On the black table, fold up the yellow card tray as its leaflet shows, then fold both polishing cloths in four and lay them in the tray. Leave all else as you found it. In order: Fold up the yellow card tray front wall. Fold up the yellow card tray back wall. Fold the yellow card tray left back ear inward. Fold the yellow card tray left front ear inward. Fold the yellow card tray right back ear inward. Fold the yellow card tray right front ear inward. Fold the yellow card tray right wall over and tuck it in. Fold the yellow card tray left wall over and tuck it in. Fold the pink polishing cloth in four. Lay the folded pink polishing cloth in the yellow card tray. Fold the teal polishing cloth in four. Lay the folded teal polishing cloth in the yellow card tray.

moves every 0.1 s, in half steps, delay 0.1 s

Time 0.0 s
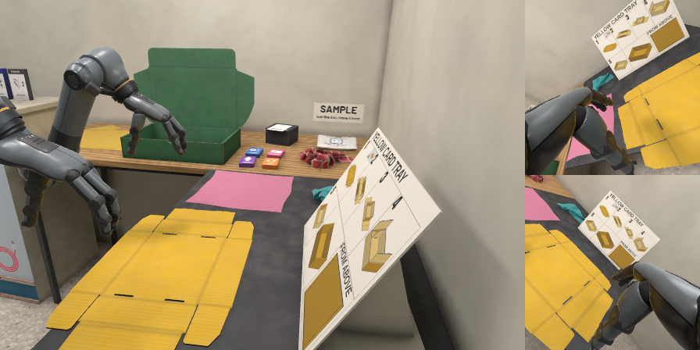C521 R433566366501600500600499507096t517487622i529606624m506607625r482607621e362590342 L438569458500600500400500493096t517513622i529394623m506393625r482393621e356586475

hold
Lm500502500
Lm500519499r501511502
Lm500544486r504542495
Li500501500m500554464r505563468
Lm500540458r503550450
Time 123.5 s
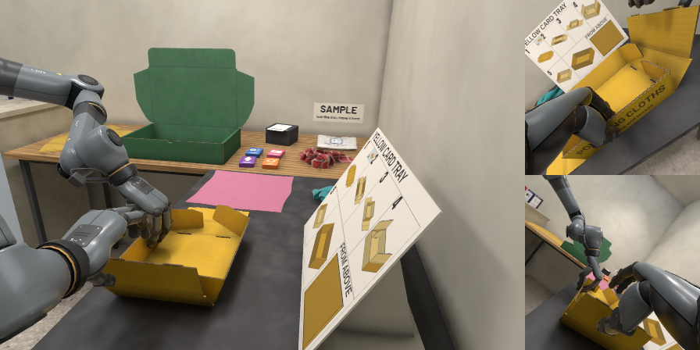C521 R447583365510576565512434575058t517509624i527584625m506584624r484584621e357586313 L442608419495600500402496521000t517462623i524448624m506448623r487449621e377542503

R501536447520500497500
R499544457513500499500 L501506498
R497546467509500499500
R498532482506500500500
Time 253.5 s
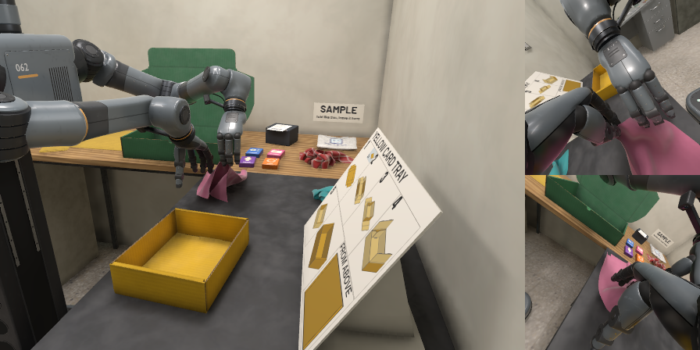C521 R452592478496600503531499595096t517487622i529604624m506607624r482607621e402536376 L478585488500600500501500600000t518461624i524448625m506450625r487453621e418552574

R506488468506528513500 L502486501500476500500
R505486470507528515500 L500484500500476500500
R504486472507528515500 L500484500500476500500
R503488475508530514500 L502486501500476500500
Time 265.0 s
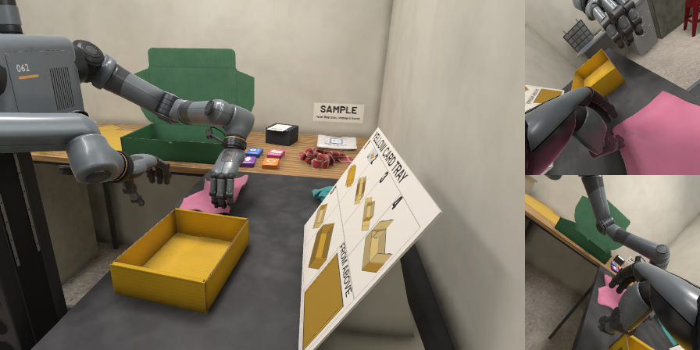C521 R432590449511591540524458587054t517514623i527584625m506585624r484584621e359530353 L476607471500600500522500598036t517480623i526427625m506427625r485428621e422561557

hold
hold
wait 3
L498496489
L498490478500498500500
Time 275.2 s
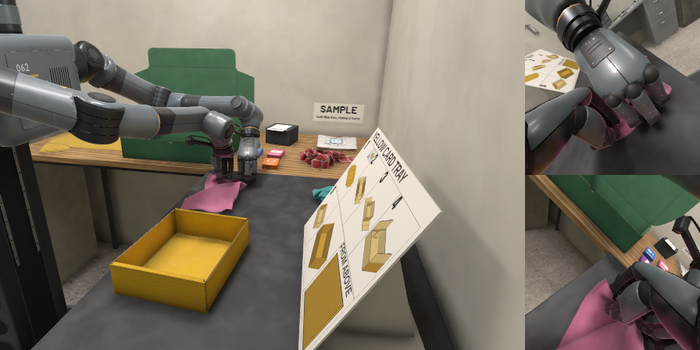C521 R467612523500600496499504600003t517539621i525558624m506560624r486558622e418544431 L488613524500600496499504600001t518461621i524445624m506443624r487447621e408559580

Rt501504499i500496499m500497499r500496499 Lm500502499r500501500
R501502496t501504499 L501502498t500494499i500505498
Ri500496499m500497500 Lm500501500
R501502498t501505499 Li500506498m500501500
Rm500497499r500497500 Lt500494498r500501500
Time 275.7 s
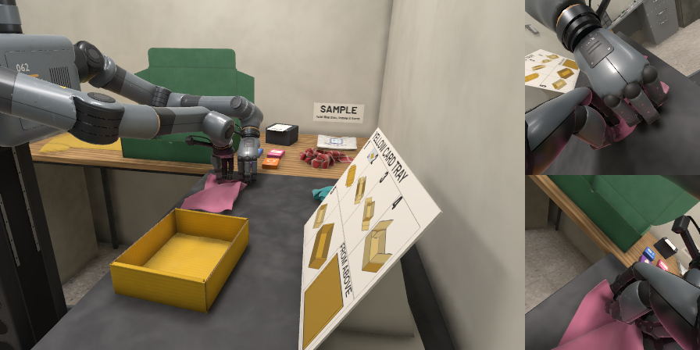C521 R467612522500600496499504600001t517539622i524557624m506558624r487556622e418544430 L488613524500600496499504600000t517460622i524445624m506444623r487448621e408559580

Rt501506498i500496499m500497499r500496500 Lm500502500
Ri500495499m500496499 Li499507498r500501500
L502502501t500494498
Lt501493498r500501500
Rt501507498r500497499
Li499507497m500502499
R501500498i500495498 L502498501i499508497r500501500
R499496497500500500500m500496499 L501494498502500501500
R499488497r500497499 L501488498
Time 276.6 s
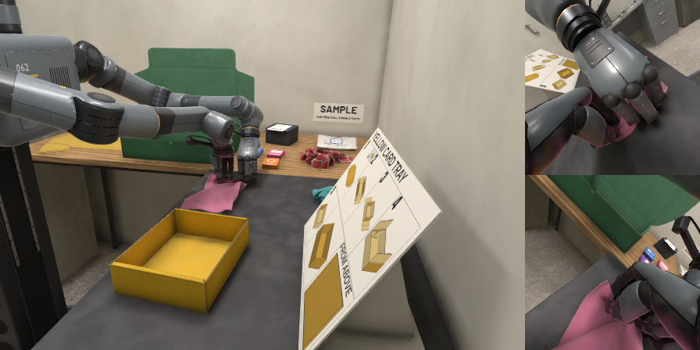C521 R467612522500600496499504600001t517539622i524556624m506557625r487555622e418544430 L488613524500600496499504600000t518460622i524445625m506446623r487450621e408559580

R499482497502500501500r500497499 L500484496503500499500
R500476496504500501500 L500478494503500499500
R500474494504500500500 L501474492504500500500
R500474496 L501472492
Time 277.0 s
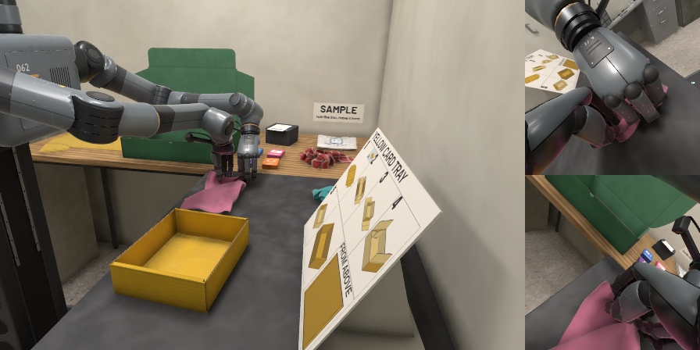C521 R467608521500600498499502600000t517539622i524556624m506556625r487553621e419543427 L488609523500600498499502600000t518460622i524446625m506447623r487450621e409557580

R500476496502500501500 L498476493502500501500
R501480496504500501500 L500480496502500501500
R499484497 L500484496
R499492497 L500490496
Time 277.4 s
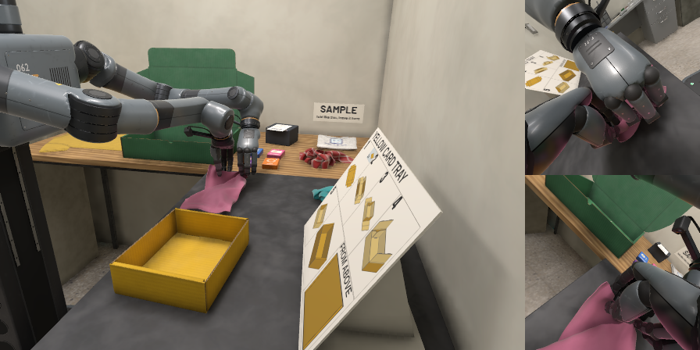C521 R467603521500600500499500600000t517539622i524556624m506556625r487552621e419541424 L488604521500600500499500600000t518460622i524446624m506447623r487450621e410556580

hold
R500500500
hold
R500498500
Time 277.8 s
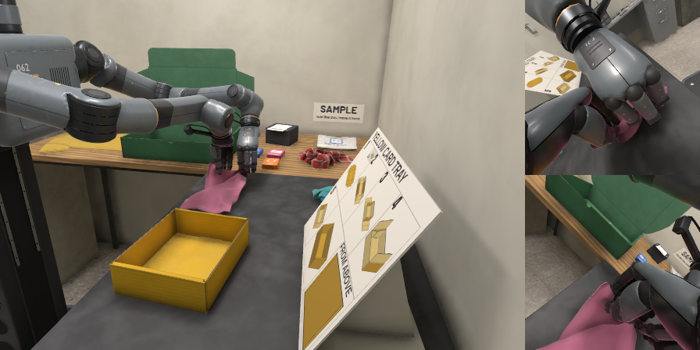C521 R467602521500600500499500600000t517539622i524556624m506556625r487552621e419541424 L488604521500600500499500600000t518460622i524446624m506447623r487450621e410556580

R500490496 L501490496e506490502
R498480493500502500500 L501478492502502501500
R500472489 L500470489
R499470487500502500500 L499470487500502500500
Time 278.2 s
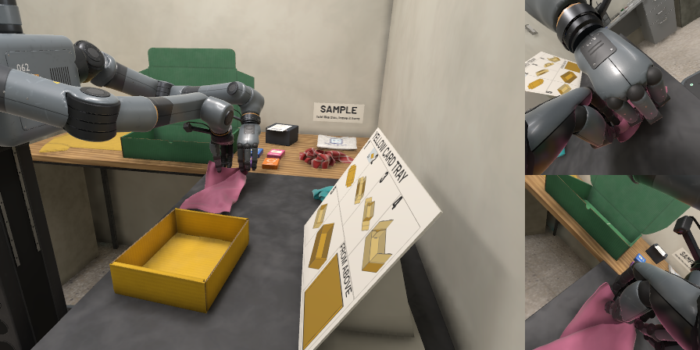C521 R467599519500600500500500600000t517539622i524556624m506556625r487552621e420540422 L488600520500600500500500600000t518460622i524446624m506447623r487450621e411553581

R499466485500504500500 L500466483498504499500
R499462485500504500500e503480475 L501462481
R501460481500504500500e505476476 L500460478500504500500
R498458482e504474478 L499458480
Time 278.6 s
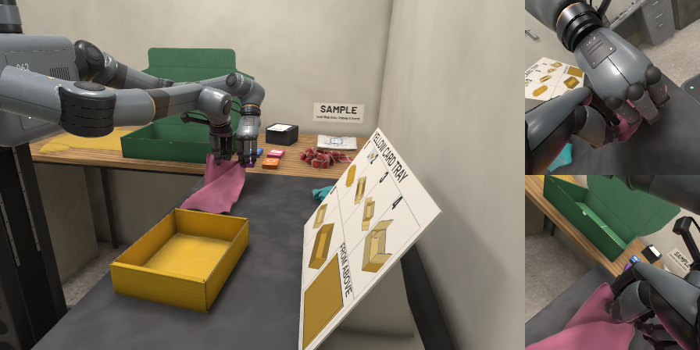C521 R467591516500600500503500600000t517539622i524556624m506556625r487552621e420536417 L488592516500600500503500600000t518460622i524446625m506447623r487450621e414551580

R499456480499504502500e502476477 L498456476500504500500
R501452481e498482476 L500452478500504500500
R499452480500504500500e498484476 L498454476500504500500
R499452480500504500500e498480476 L498452476500504500500
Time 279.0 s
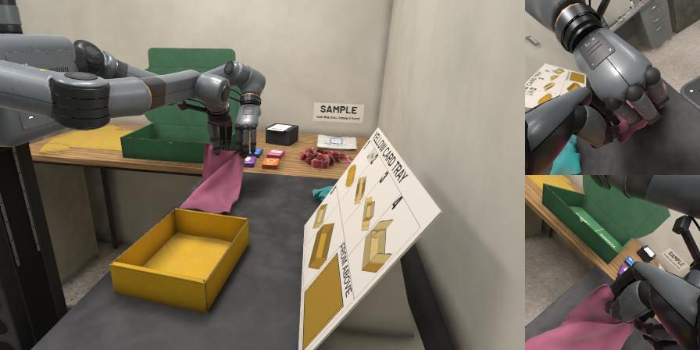C521 R467581511500600500505500600000t517539622i524556624m506556625r487552621e420531412 L488582511500600500505500600000t518460622i524446625m506447623r487450621e417548578

R500450477500504500500e497478473 L497450473500504500500
R498450476500504500500e497476473 L498450471500506500500
R498450476499506502500e497474475 L498450471
R498450476499506502500 L498452471500504500500
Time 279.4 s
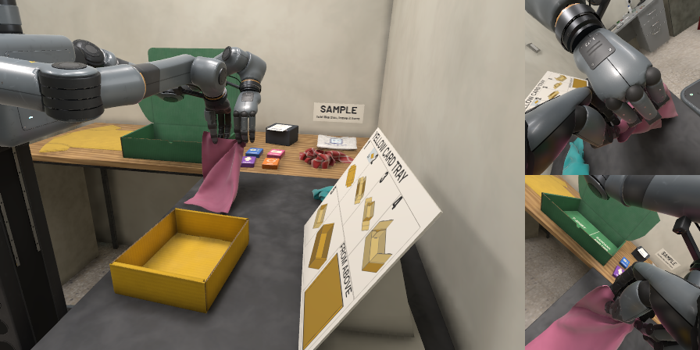C521 R466571506500600500509500600000t517539622i524556624m506556625r487552621e420526406 L487572505500600500509500600000t518460622i524446625m506447623r487450621e421545575

R498450476500504500500 L498452471500506500500
R498452476500504500500 L498452471500506500500
R498452478500506500500 L499452474500504500500
R500454478 L498454476500504500500
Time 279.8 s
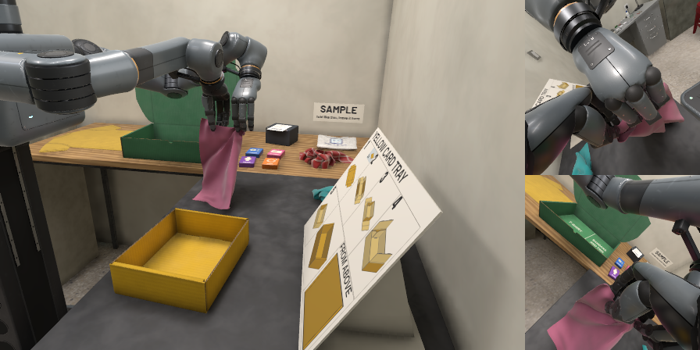C521 R466560501500600500513500599000t517539622i524556624m506556625r487552621e419522402 L487561499500600500512500599000t518460622i524446625m506447623r487450621e425541571

R498454482500504500500 L497454480500504500500
R499456485499504502500 L498456482500504500500
R499456487501504503500 L497458484500504500500
R500460487500504500500 L499458485500504500500
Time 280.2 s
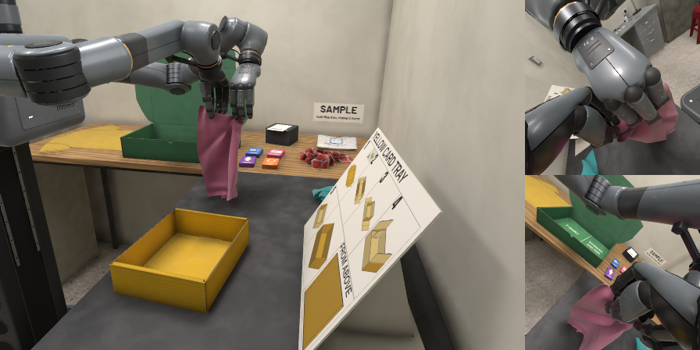C521 R466551498500600500516500599000t517539622i524556624m506556625r487552621e418518399 L487552495500600500516500599000t518460622i524446625m506447623r487450621e428537567

R500462489r500499500e498476495 L500462487500504500500
R499464491500502500500e499476497 L500464489
R499468491 L499468491500502500500
R498472495500502500500 L499472491
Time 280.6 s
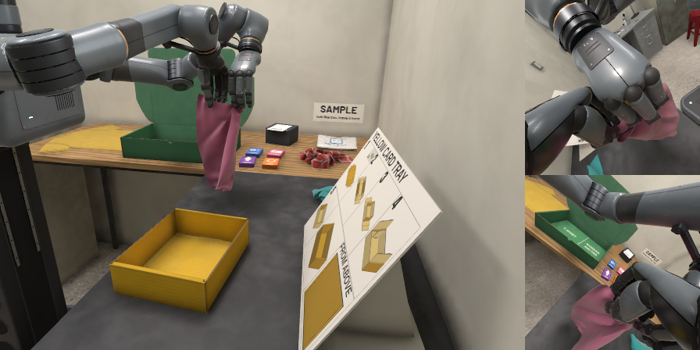C521 R466543496500600500517500598000t517539622i524556624m506556625r487552621e417514398 L487544492500600500518500598000t518460622i524446625m506447623r487450621e431533564

R499484497500502500500 L498484495
L499494497
hold
hold
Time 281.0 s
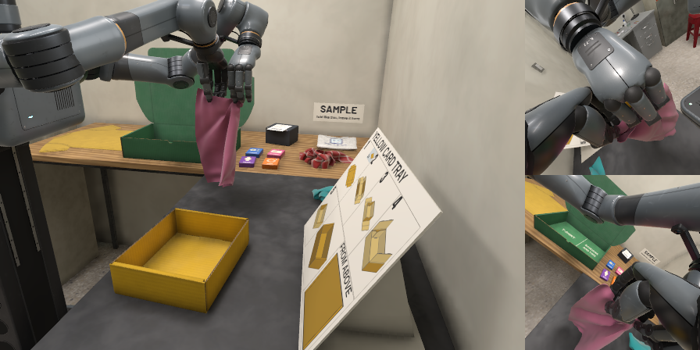C521 R466541495500600500518500598000t517539622i524556624m506556625r487552621e417513398 L487542492500600500518500598000t518460622i524446625m506447623r487450621e431532564

R500500500
hold
hold
hold
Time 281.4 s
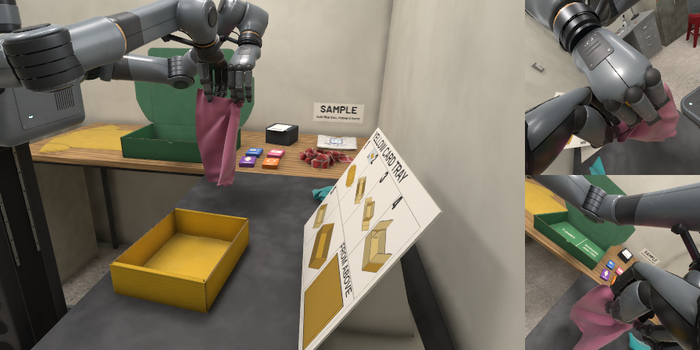C521 R466541495500600500518500598000t517539622i524556624m506556625r487552621e417513398 L487542492500600500518500598000t518460622i524446625m506447623r487450621e431532564

hold
hold
hold
hold
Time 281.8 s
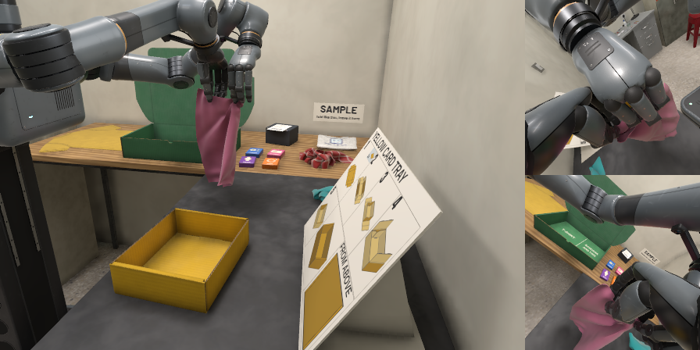C521 R466541495500600500518500598000t517539622i524556624m506556625r487552621e417513398 L487542492500600500518500598000t518460622i524446625m506447623r487450621e431532564

hold
hold
hold
hold
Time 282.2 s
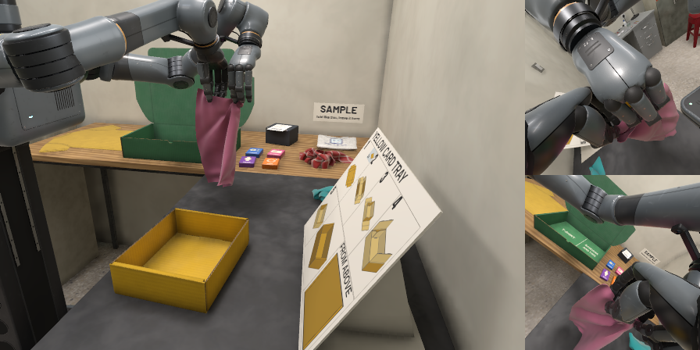C521 R466541495500600500518500598000t517539622i524556624m506556625r487552621e417513398 L487542492500600500518500598000t518460622i524446625m506447623r487450621e431532564

hold
hold
hold
hold
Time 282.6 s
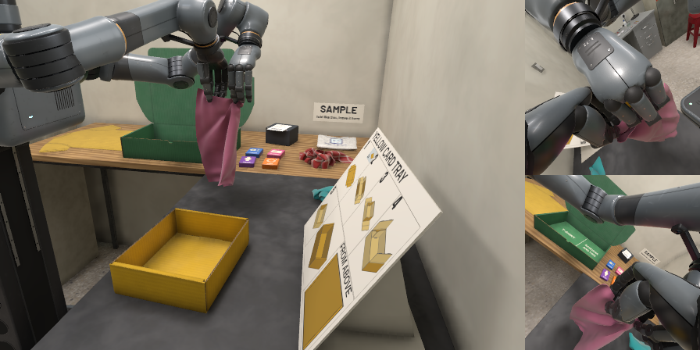C521 R466541495500600500518500598000t517539622i524556624m506556625r487552621e417513398 L487542492500600500518500598000t518460622i524446625m506447623r487450621e431532564

hold
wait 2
R500500489 L499502491
R500502478 L499502480
R500506472 L500504472
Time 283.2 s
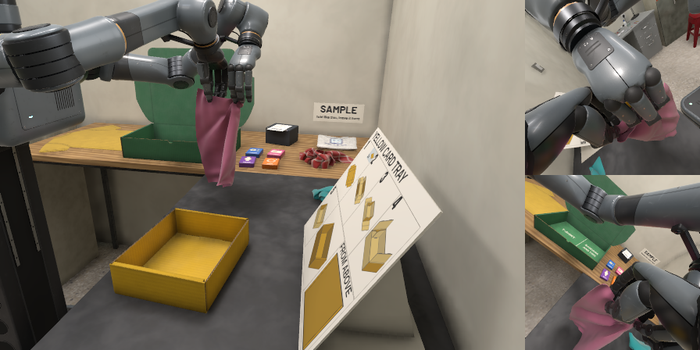C521 R466541494500600500518500598000t517539622i524556624m506556625r487552621e417514396 L487542491500600500518500598000t518460622i524446625m506447623r487450621e432533563

R498508471 L500506470
R498508471 L500510470
R500510470 L500512472
R502514473 L501514475
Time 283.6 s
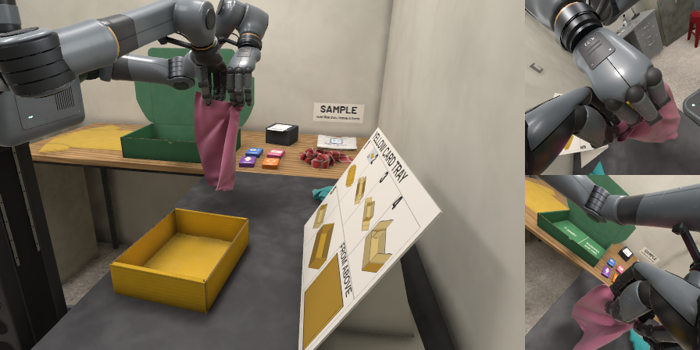C521 R466543488500600500518500598000t517539622i524556624m506556625r487552621e414515391 L487544484500600500518500598000t518460622i524446625m506447623r487450621e433533559

R501518475 L501518475
R501520475 L501520475
R503524475 L501524475
R502530477 L502530477
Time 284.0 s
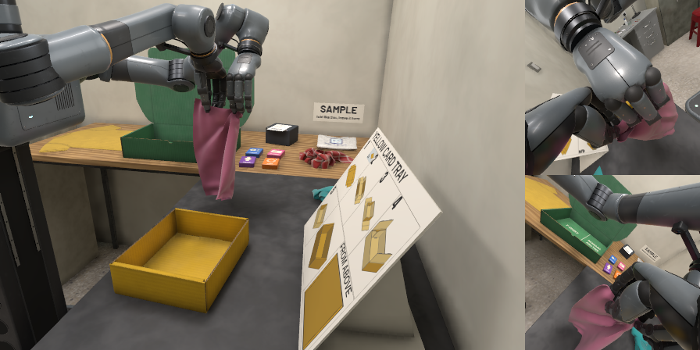C521 R466547482500600500518500598000t517539622i524556624m506556625r487552621e412518387 L487548479500600500518500598000t518460622i524446625m506447623r487450621e434535556

R503534482 L504534482
R506532496e498506495 L505534498
R508532514 L506532513e494512511
R508530529 L508528529e493504519
